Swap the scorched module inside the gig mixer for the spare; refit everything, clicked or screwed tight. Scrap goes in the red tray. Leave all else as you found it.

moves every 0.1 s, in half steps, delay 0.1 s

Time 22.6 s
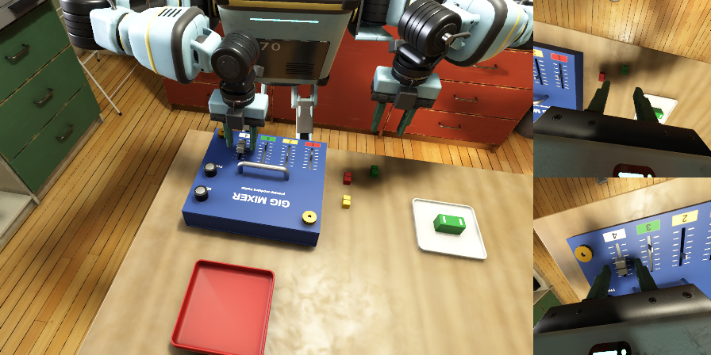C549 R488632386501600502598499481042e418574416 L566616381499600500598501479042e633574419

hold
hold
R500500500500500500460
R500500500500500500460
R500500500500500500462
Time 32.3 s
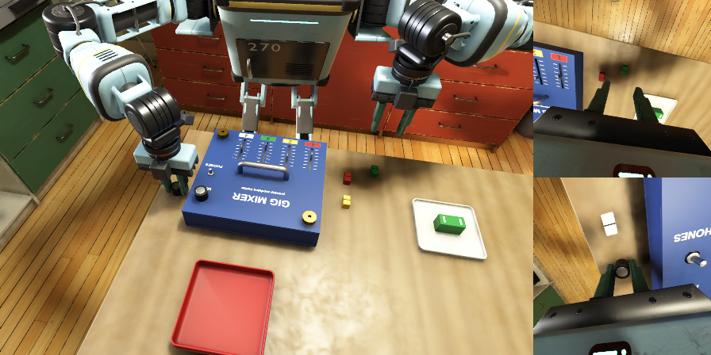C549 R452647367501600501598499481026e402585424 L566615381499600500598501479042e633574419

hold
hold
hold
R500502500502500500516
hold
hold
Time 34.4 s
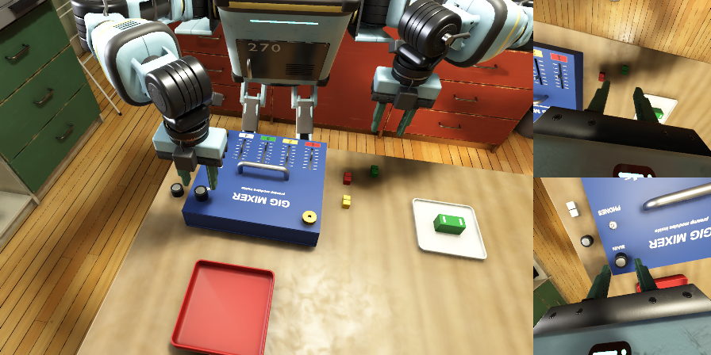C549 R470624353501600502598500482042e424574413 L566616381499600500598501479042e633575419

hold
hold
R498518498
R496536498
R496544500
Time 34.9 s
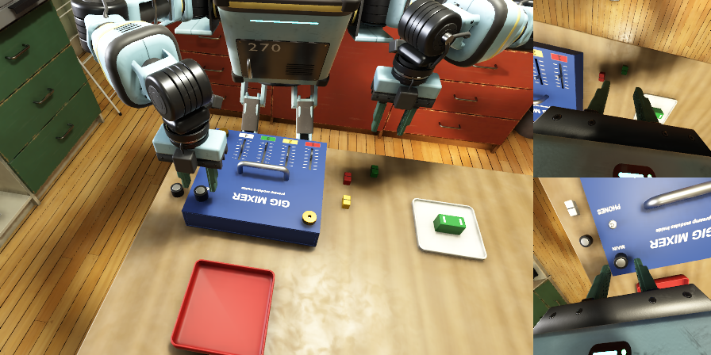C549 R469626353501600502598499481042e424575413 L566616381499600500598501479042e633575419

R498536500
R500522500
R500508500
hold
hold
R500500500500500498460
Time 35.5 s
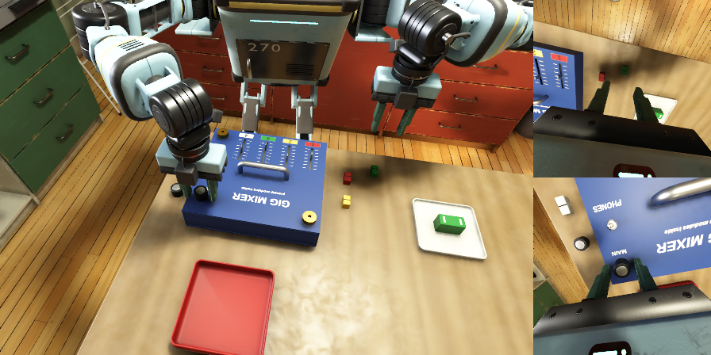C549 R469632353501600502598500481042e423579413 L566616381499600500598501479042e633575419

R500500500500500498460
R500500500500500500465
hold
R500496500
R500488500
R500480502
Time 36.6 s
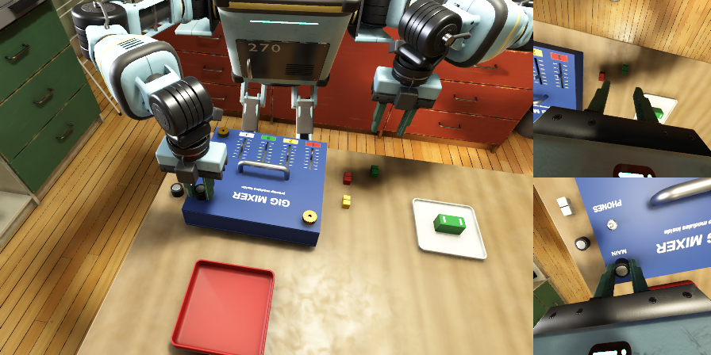C549 R469632353501600502598500481026e423578413 L566616381499600500598501479042e633575419

R500484500
R500492500
R500496500
R500498500
R500500500
hold
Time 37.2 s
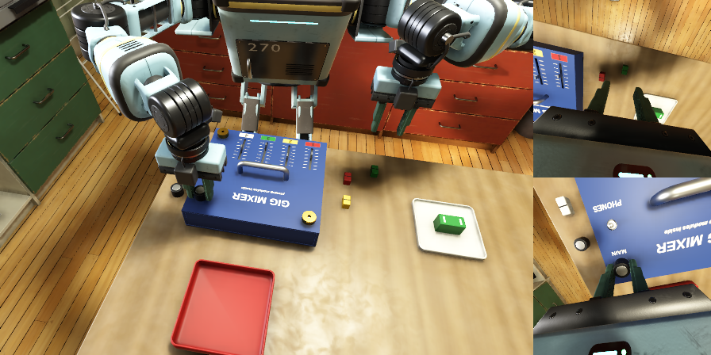C549 R469632353501600502598499481026e423579413 L566616381499600500598501479042e633575419

hold
L476500496498500502460
L448500494496500506460
L420502490495500510460
L403504489493500512472
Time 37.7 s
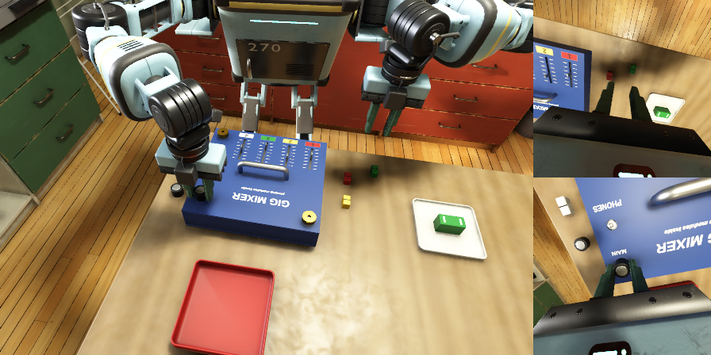C549 R469632353501600502598499481026e423579413 L559616381496600498598504479021e630574416

L393506489491500513500e439494462
L389506488491500515500e434496463
L391504486491500515500e432502465
L391506486493500516500e432500469
L391504486491500513500
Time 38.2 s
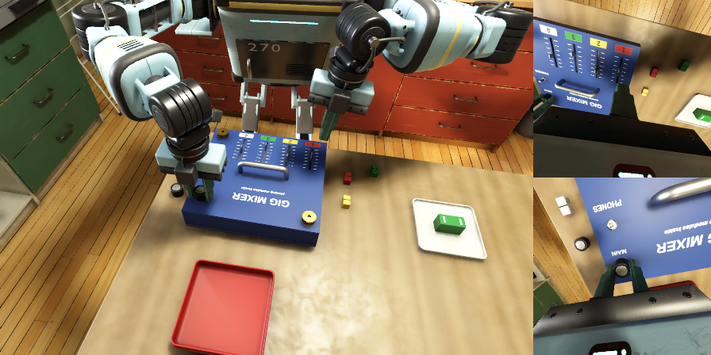C549 R469632353501600502598499481026e423579413 L529617377483598491597514478000e613574406

L397504489491500513500
L418502490493500512500
L442502492495500510500
L470518496
L488536497
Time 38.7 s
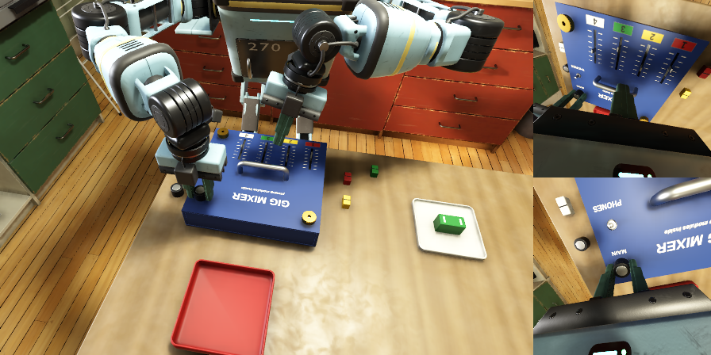C549 R469632353501600502598499481026e423579413 L507618375474595486595523477000e597575400

L496546498
L496550498e502518498
L496548498e500516498
L498538498
L498524500
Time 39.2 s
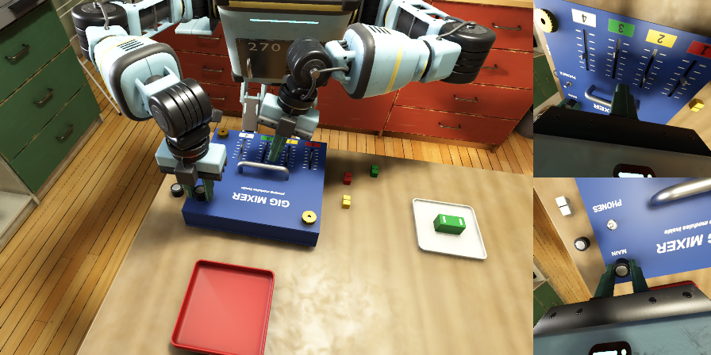C549 R469632353501600502598499481026e423579413 L506632374474595486595523477000e596582399

hold
L500500500
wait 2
L500506500
L500512500
L500514500
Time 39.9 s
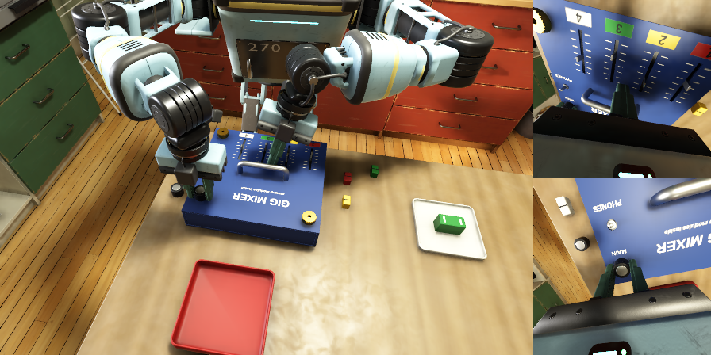C549 R469632353501600502598499481026e423579413 L506633374474595485595523477000e596582399

L500516500
L500522500
L500526500
L500530500
hold
L500532500
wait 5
R502498500
R502488500
R502476500
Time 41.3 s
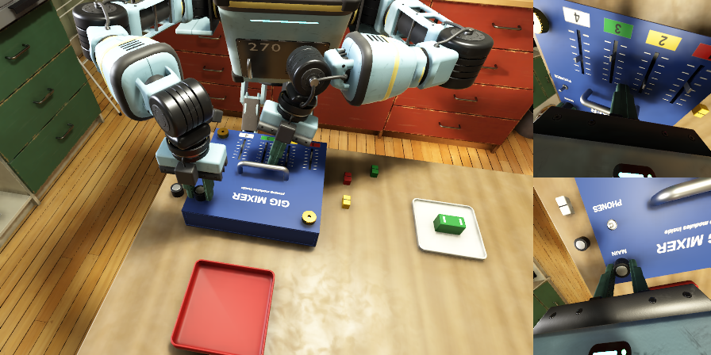C549 R469632353500600502598500481026e423579413 L506634374473595485594523477000e596583399

R502464500
R502454500
R500478500
L500534500
hold
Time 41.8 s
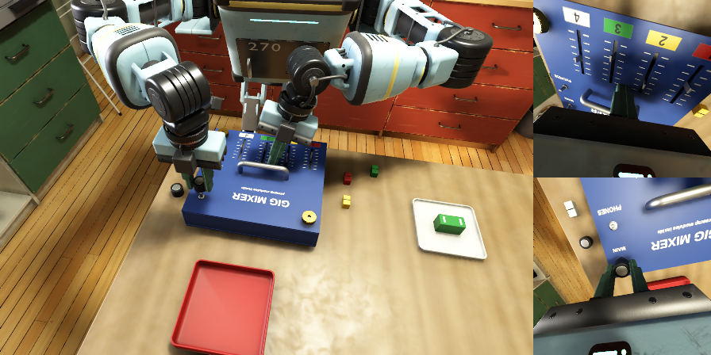C549 R469626353501600502598499481026e423576413 L506634374473595484594523477000e596583399

R498502496
L500500498500500500540
L502496500502500498540
L504486502502500496540
L508466507502500496531
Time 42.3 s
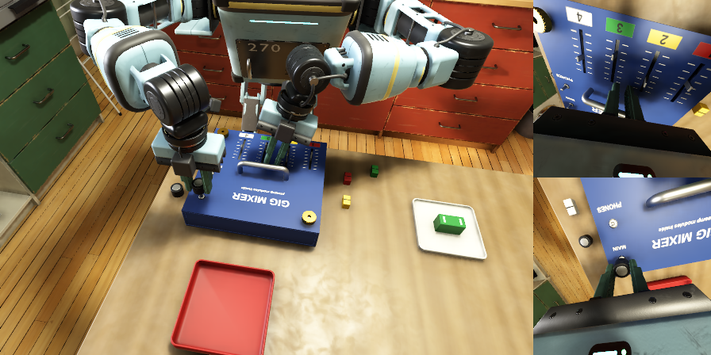C549 R469626353501600502598499481026e423577413 L506632374474596486595522477026e596582399

L510444507502500498500
L521448513505500490500
L533462518511500481500
L542476525516500475500
L546486527516500471500e490472503
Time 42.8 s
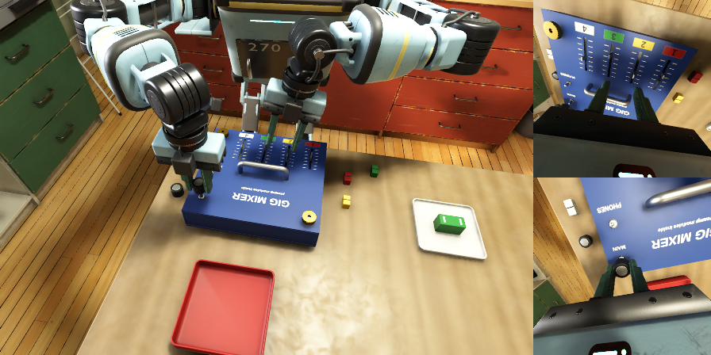C549 R469626353501600502598499481026e423576413 L512621378483598491597514479042e596576400

L540494525514500475500e490474503
L529494518511500483500
L515496509507500490500
hold
L502502500
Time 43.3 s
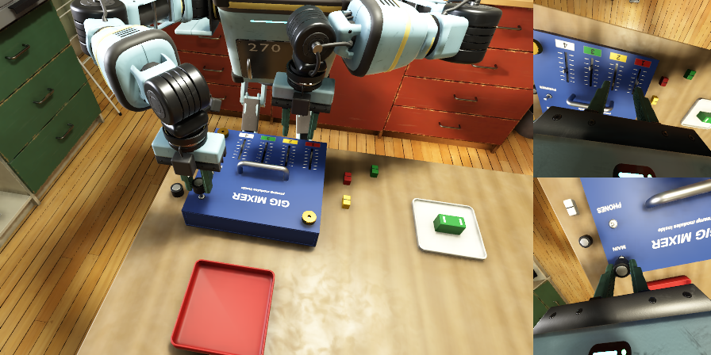C549 R469626353501600502598499481026e423577413 L519619382500600501598500479042e594571401

hold
R500496500
R498478500
R490458495
R469454480
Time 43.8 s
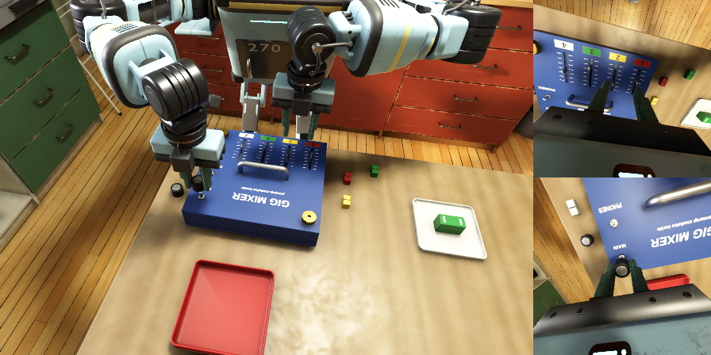C549 R468623353501600502598499481026e423576413 L520620382500600501598500479042e594571401

R448468464
R433504455
R429544453
R439576460
R456592471
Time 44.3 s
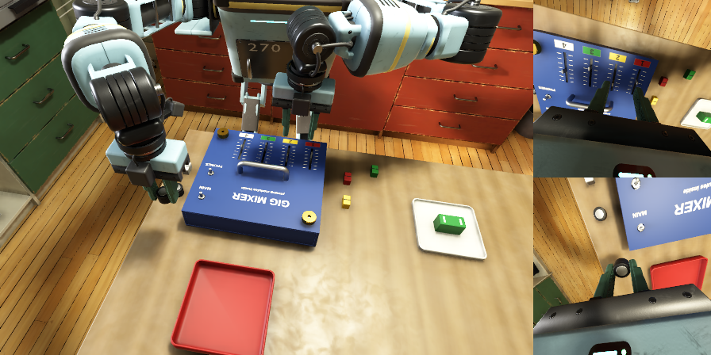C549 R452626342502600502598498481026e425578412 L520620382500600501598500479042e594571401

R473598482
R487594491
R494572496
R498548498
R500524500
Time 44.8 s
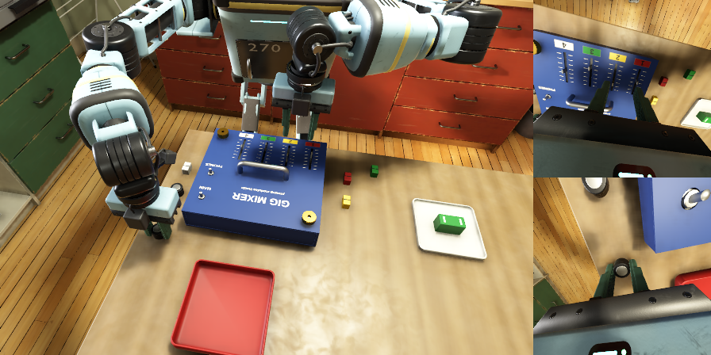C549 R448647339501600502598499481026e425588411 L520620382500600501598500479042e594571401

hold
hold
hold
R500500500
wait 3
R500500500500500500516
hold
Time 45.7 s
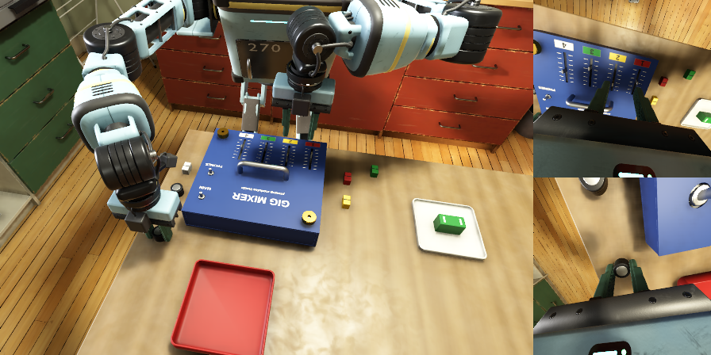C549 R448648339501600502598499481026e425589411 L520620382500600501598500479042e594571401

hold
hold
R500494500 L500500496
R500474500 L501500488500506500500
R502450502500504500500 L500500476500512500500
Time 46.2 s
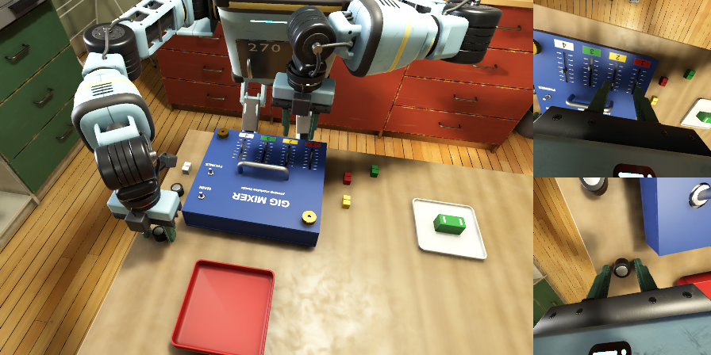C549 R448647339501600502598499481042e425589411 L520620382500600501598500479042e594571401

R504428506500516500500 L500500464500516500500
R507416517500528500500 L503502454500520500500
R516412531500534502500 L504502448500524500500
R523422550500536502500 L502504444500524502500
R531440568500536500500 L502506444498524502500
